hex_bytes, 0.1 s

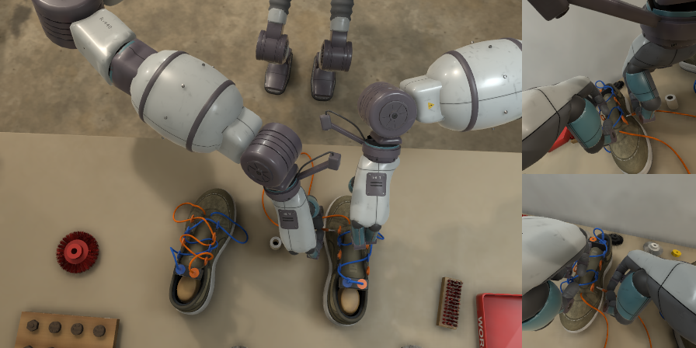R 105 954 149, 40 91 11, -10 16 -98, 0, tips 24 48 133, 28 67 135, 9 56 79. L 175 917 150, 0 97 -26, 4 26 96, 2, tips 24 -42 133, 27 -75 135, 9 -54 93. Base. Camera 1023, -1 96 27, 100 1 0

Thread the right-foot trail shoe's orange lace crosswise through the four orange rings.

7FF7F9808800800800FFF800800800800800800800800800800800800800800800FA5800800800800800800800800800800800800
